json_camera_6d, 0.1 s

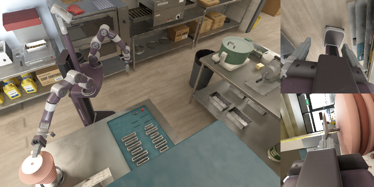R -671 400 1069, 11 75 -65, 1 66 75, 4. L -137 -281 1819, 0 67 75, -1 75 -67, 94. Base. Camera 1398, 0 -67 -75
{"right": {"position": [-0.671, 0.400, 1.069], "rotation": [-0.994, 0.089, -0.061, 0.013, 0.658, 0.753], "gripper": 0.004}, "left": {"position": [-0.137, -0.281, 1.819], "rotation": [1.000, 0.005, -0.006, -0.008, 0.746, -0.666], "gripper": 0.094}, "base": [0.000, 0.000, 0.000]}

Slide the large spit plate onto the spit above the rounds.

{"right": {"position": [-0.670, 0.411, 1.082], "rotation": [-0.994, 0.090, -0.060, 0.011, 0.636, 0.772], "gripper": 0.000}, "left": {"position": [-0.137, -0.281, 1.819], "rotation": [1.000, 0.006, -0.005, -0.008, 0.746, -0.666], "gripper": 0.094}, "base": [0.000, 0.000, 0.000]}
